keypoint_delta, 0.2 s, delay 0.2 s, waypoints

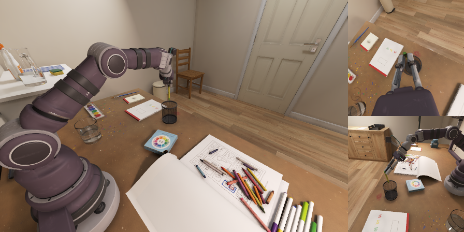R -25 202 570, 4 68 73, 100 0 -5, 7. Camera 1156, 0 55 83, 100 0 0

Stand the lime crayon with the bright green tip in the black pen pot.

R500560500504500500495500500
